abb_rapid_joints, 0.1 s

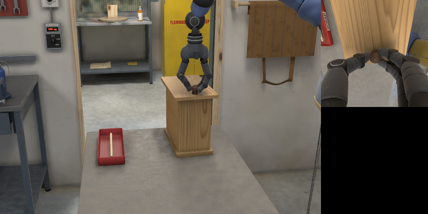R joints 123 30 -117 118 -67 20 -13, 660 -97 304, -1 1 -100, -99 -17 1, 17, tips 0 -21 176, 15 18 177, -15 19 178. Torso joints 793. Base. Camera 668 1509 797, 8 -94 -34, -100 -8 -1
MoveAbsJ [122.7,29.5,-117.2,118.2,-67.3,20.3,-13.4], vmax, fine, tool0;
g_MoveTo 17.3;
Set_thumb [0.0,-20.9,175.6];
Set_index [15.2,18.4,177.2];
Set_middle [-15.2,19.3,177.8];
Set_torso [793.1];
Set_base [0.0,0.0,0.0];

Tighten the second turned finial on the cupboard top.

MoveAbsJ [122.6,29.7,-117.4,118.3,-67.0,20.4,8.7], vmax, fine, tool0;
g_MoveTo 2.7;
Set_thumb [0.0,1.4,165.9];
Set_index [15.2,3.9,171.4];
Set_middle [-15.2,2.4,170.9];
Set_torso [794.0];
